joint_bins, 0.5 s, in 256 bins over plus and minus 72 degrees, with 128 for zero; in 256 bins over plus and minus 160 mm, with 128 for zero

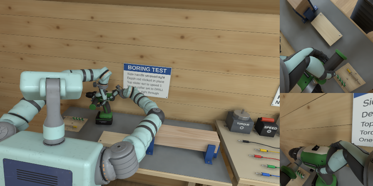R joints 96 44 -71 66 -71 36 -152, 694 8 217, -13 82 -55, 99 16 1, 53, tips 14 8 105, 18 74 105, 4 73 106. L joints 130 25 -109 52 -91 111 106, 578 62 223, -7 72 -69, -10 68 73, 36, tips 13 -16 104, 19 -64 106, 3 -65 106. Torso joints 170. Base. Camera -346 -344 776, 89 12 -43, 16 -99 5

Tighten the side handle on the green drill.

128 128 128 128 128 128 128 121 128 128 128 128 128 128 128 128 128 81 186 188 185 167 47 151 122 127 127 128 127 129 128 128 129 128 128 128 128 128
